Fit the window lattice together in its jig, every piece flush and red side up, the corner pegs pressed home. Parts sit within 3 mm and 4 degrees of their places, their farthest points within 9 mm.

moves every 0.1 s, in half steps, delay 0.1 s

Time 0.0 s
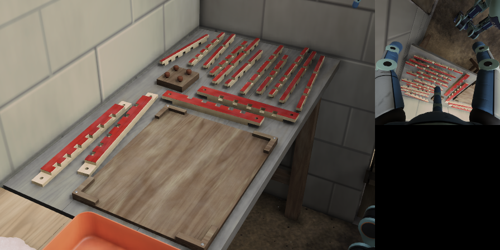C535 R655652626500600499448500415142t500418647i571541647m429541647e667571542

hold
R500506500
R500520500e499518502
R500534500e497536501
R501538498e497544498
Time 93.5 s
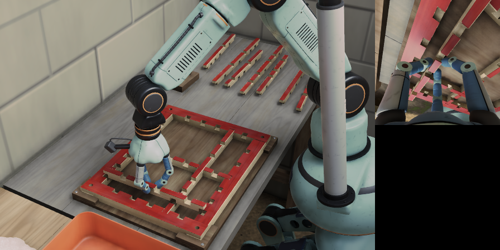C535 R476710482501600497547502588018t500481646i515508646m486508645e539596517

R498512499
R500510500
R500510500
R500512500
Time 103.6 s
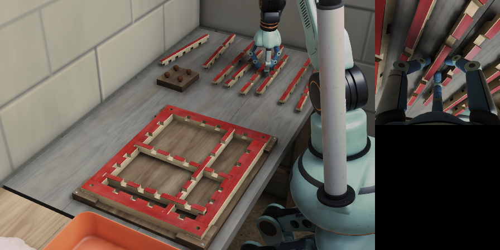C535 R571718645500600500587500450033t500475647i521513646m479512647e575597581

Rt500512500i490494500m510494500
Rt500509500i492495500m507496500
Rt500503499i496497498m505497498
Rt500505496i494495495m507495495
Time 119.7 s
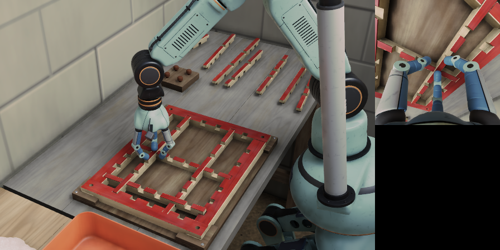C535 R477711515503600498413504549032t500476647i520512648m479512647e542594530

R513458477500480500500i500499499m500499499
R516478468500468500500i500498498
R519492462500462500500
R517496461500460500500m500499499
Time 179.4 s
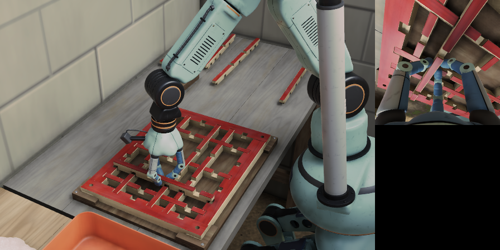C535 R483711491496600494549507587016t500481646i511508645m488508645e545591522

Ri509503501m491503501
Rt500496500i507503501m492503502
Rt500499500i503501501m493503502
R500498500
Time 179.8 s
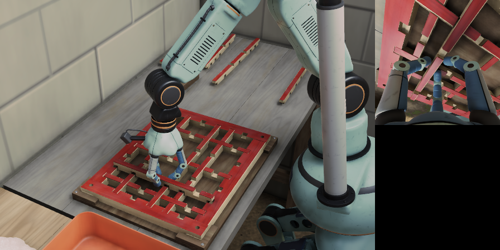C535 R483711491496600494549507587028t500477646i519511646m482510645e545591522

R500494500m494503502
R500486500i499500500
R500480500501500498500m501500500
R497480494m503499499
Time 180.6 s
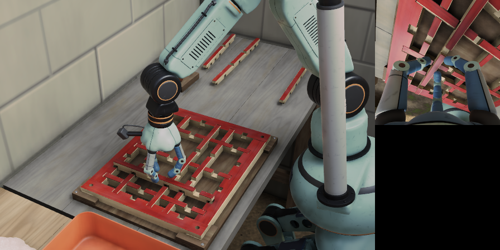C535 R482706489498600496550504587032t500476646i520512647m478512647e546591521

R497502496
hold
hold
hold
R500506500
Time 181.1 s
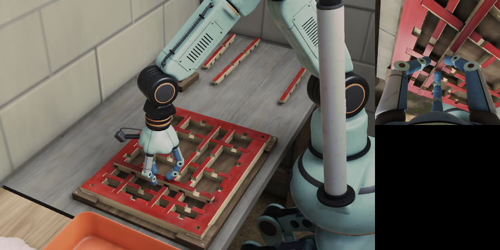C535 R481706487498600496549504587032t500476646i520512647m479512647e545592520

R500512500
R499514502
R500516500i501500500
R500516500
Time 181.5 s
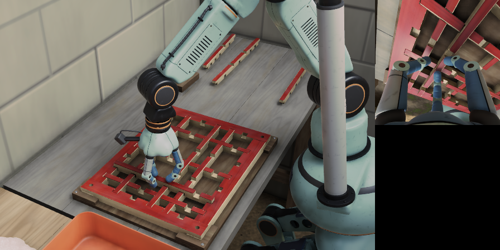C535 R481709487498600496550504587032t500476646i520512646m479512646e544592520

R500520500
R498524499m501500501
R501518498
hold
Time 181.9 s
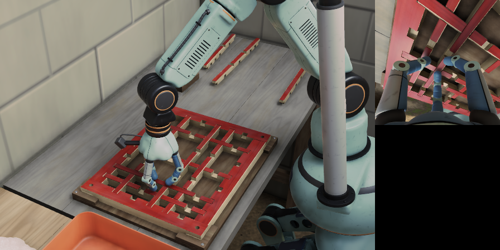C535 R481711487498600496550504587031t500476646i520511646m480512646e543594519

R500512500i501501501m499500501
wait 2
R500502500i501502502
R502492501m498501502
R503472506500502500500i501503502
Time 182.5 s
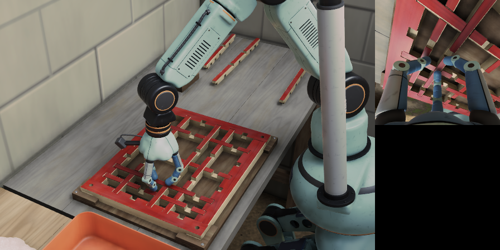C535 R481711487499600497549504587031t500476646i520511647m480512646e542594519

R507454520500506500500t500499500i501501500m499501500
R518460549500512500500
R530478581500518500500m500500499
R536492596500524500500
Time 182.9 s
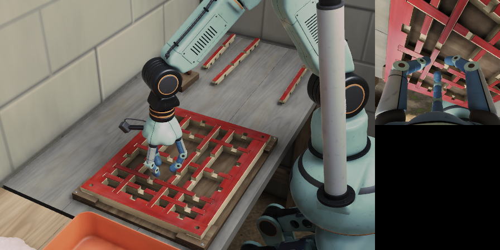C535 R484704495498600497555504583034t500475646i521513647m479513647e548590523

R538498599501526498500
R537500601501526498500
R537500601503526499500
R537500598503526499500
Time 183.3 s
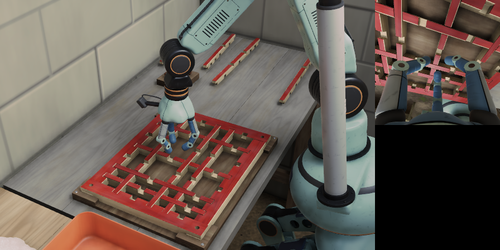C535 R492703514498600496568504573034t500475647i522513647m479512646e558585532

R537500601503526499500
R537500601503526499500
R537500601501526498500
R537500601501526498500
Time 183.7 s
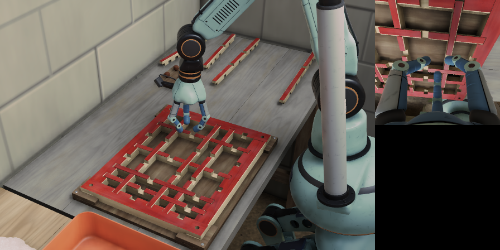C535 R501703538497600498583504556034t500475647i522513647m479512646e566582537

R537500601503526499500
R537500601504526497500
R536500603504526497500
R536500603501526498500
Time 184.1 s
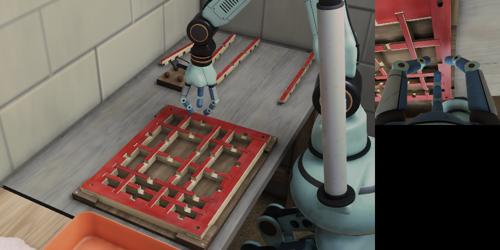C535 R510703560498600498592503538034t500475647i522513647m479512646e571581539

R536500603501526498500
R536500603503526499500
R536502603503526499500
R537500601503526499500
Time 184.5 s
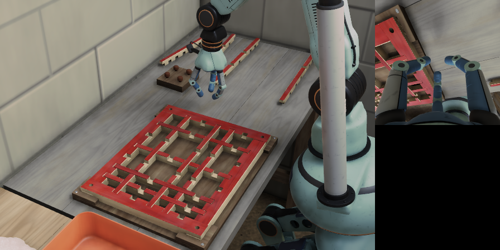C535 R518703582498600499598503519034t500475647i522513647m479512646e571581543

R539500602502526497500
R536500603502526497500
R536502603501526498500
R536500603501526498500
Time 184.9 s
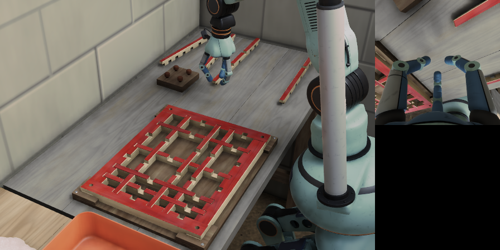C535 R527703603499600499600501500034t500475647i522513647m479512646e568584550

R536500603503526499500
R537500601503524499500
R537500601501526498500
R537500601501526498500
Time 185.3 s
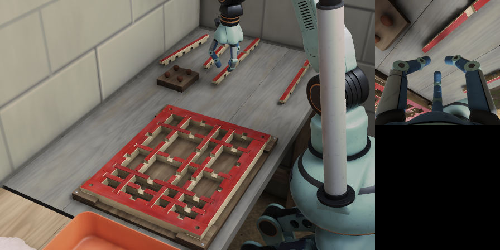C535 R535703625499600499598501480034t500475647i522513647m479512646e567588561

R537502601501526498500
R537500601501526498500
R537502598503526499500
R535506593503524499500
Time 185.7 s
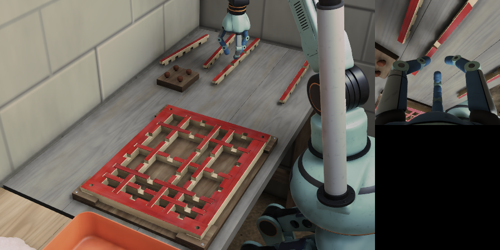C535 R543703644500600499593500464034t500475647i522513647m479512646e567595575

R529514578501520498500
R519526552501512498500
R509534525502506501500
R502528508502504501500
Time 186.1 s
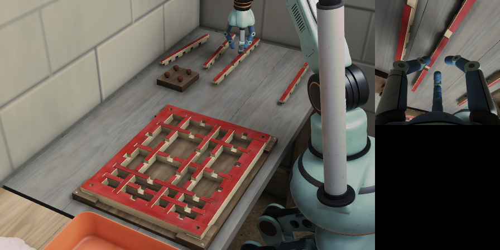C535 R549707662500600499587499450034t500475647i522513647m479512646e568604586

R501516503
R500510500
hold
hold
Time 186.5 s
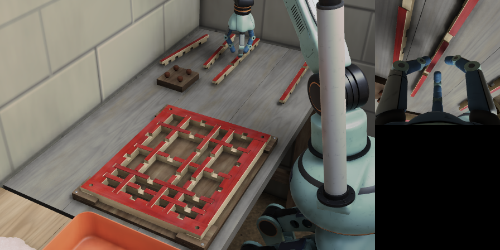C535 R550711662500600500586500449034t500475647i522513647m479512646e568606588

hold
R500512500
R500524500
R500530500
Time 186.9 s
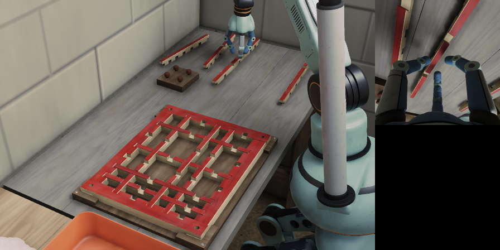C535 R550713662500600500586500449034t500475647i522513647m479512646e567606589

R500528500
R500524500
R500516500
R498508499
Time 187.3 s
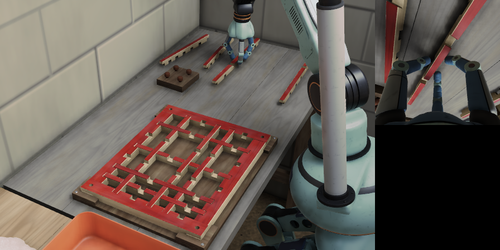C535 R550718662500600500586500449034t500475647i522513647m479512646e567608591

hold
R500502500
hold
hold
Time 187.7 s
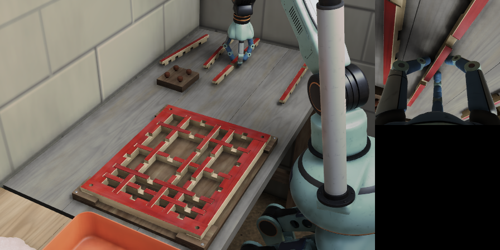C535 R549719662500600500586500449034t500475647i522513647m479512646e567609591

hold
Rt500512500i489493499m510494500
hold
Rt500504500i497498499m503498500
Rt500502497i496497497m504497497
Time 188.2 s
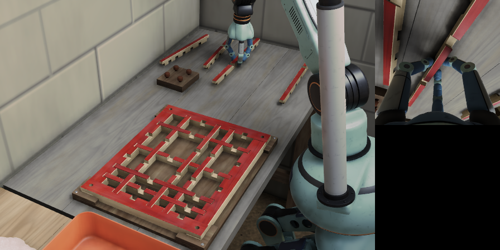C535 R549719662500600500586500449021t500482648i515510648m484510648e567609591

R500500500t500505496i493494495m506495495
Ri493495496
Rt500507498i493495497m506496497
hold
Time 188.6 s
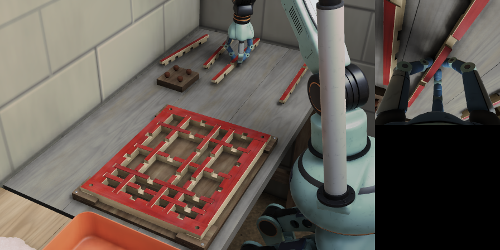C535 R549719662500600500586500449018t500481646i514509645m486509645e567609591

hold
Rt500507497m504496498
hold
R500484500
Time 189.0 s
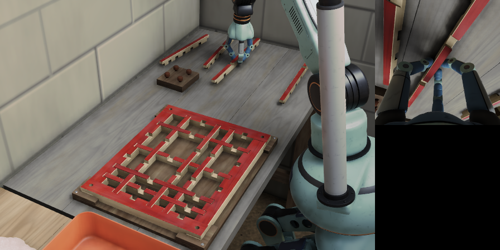C535 R549719662500600500586500449016t500482647i512509645m488509645e567609591

R500458500i496494498m503496499
R499432490500496500500
R496418475500488500500
R492430457500478500500
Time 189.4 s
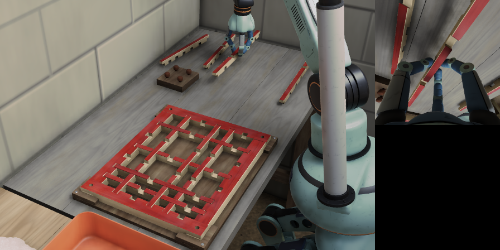C535 R549708661500600500587500451016t500482647i512509646m488509645e568605588

R489462441500468500500i496494497m503495498
R488486436500464500500i495496497m504496497
R487496433500462500500
R487500433499462502500
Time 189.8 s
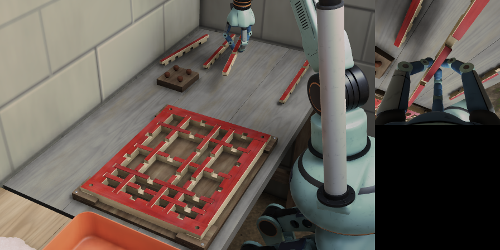C535 R547701648500600501596501473016t500482647i512509646m488509645e568596576

R487500433499462502500
R488500431498462499500
R486500430498462499500
R487500433499462502500
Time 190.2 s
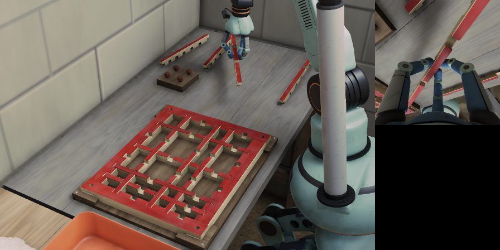C535 R544701633499600500600501502016t500482647i511509645m488509645e569590566

R487500433499462502500
R487500433499462502500i496494497
R487500433499462502500
R488500431497462501500
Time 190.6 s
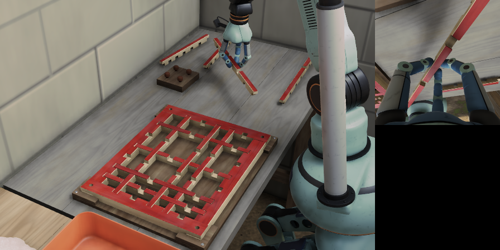C535 R541701619498600500595502531016t500482647i511509645m488509645e570585557

R487498433497464501500
R487498433499464502500
R487500433500462500500
R487500433498462499500i496496497
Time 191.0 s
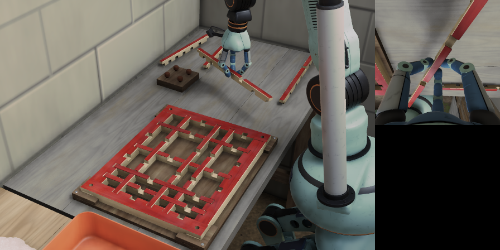C535 R538701604497600499583503556016t500482647i511508645m488509645e573582548

R487500433497462501500
R487500433497462501500
R488500431497462501500
R487500433497462501500
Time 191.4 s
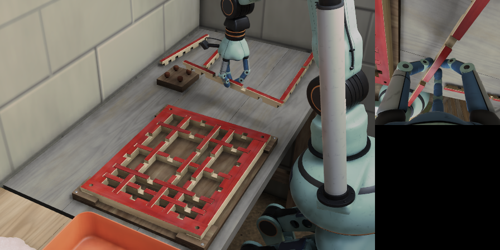C535 R535701589498600497563503577016t500482647i511509645m488509645e576580541

R487500433499462502500
R485500432499462502500
R488500431497464501500
R487500433497464501500
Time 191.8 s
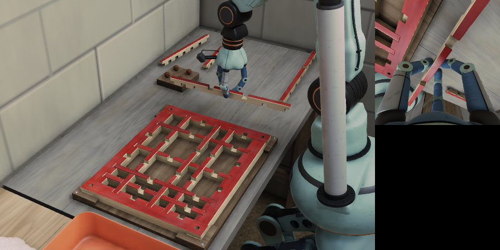C535 R532701574498600496538504592016t500482647i511509645m488509645e580578536

R487500433497462501500
R488500431497462501500
R485498432497462501500
R485500432498462499500
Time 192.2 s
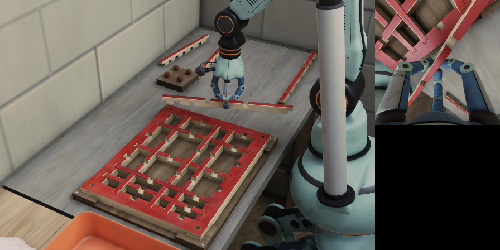C535 R529701560499600495511505599016t500482647i511509645m488509645e584577534

R487500433498462499500
R488500431496462500500
R486500430496462500500
R485500432497462501500
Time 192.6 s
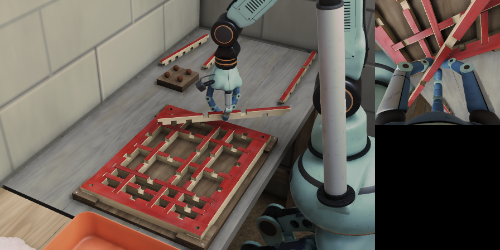C535 R526701547501600494486506599016t500482647i511509645m488509645e586577534

R485500432497462501500
R488500431498464499500
R488500431498464499500
R485500432498462499500
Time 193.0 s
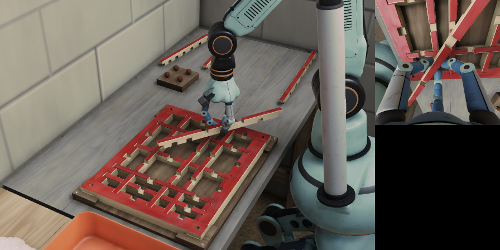C535 R523701530504600495455507589016t500482647i511509645m488509645e584577535

R485500432497462498500
R488500431496462500500
R488498431497462501500
R488500431498462499500
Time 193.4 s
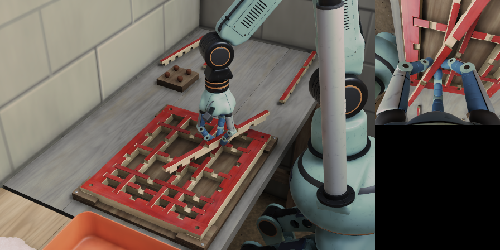C535 R520701515506600495431508572016t500482647i511509645m488509645e578578535

R487504433498464499500
R488512440498468499500
R491522458498476499500
R495526476498486499500
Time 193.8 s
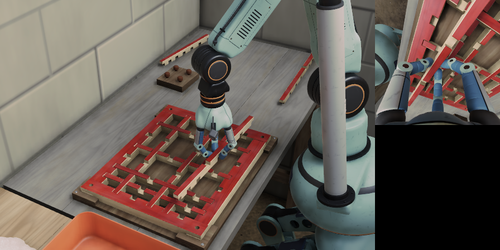C535 R517702502508600496415509553016t500482647i511509645m488509645e571580532

R499518490
R501510498
R500506500
R500502500499500502500
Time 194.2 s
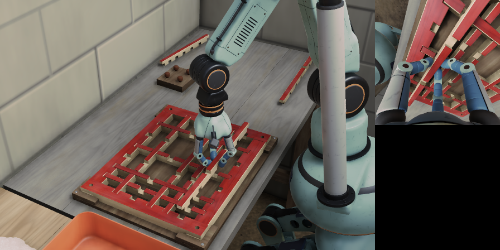C535 R517706500508600496413509549016t500482647i511509645m488509645e566581530

R500500500
hold
hold
R499502502
R500508500
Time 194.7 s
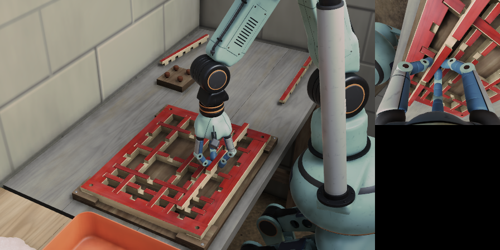C535 R517706500508600496413509549016t500482647i511509645m488509645e566581530

R498512499501500498500
R498512499
R498510499
R500510500
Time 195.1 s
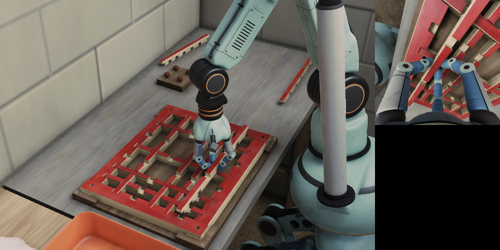C535 R517709500509600496413509549016t500482647i511509645m488509645e564582529

R500510500
R500510500
R500510500
hold
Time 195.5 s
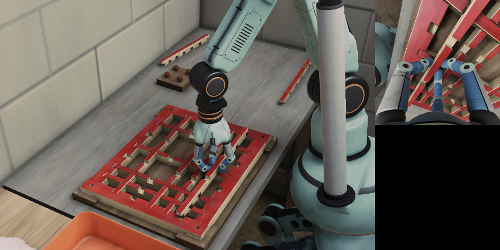C535 R516711500509600496413509549016t500482646i511509645m488509645e562583529

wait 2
R500502500t500505497i497496498m502497498
Rt500501499i502499500m498499500
R500500500t500497500i507502502m493502502
Rt500495500i509503502m492503502
Ri510503502m491503502
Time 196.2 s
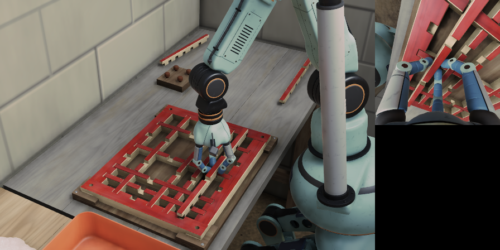C535 R517711500508600496413509549019t500480646i512509645m487509645e562583529

Ri506502501m495502501
Ri502501500m498501500
hold
R500498500
R500494500
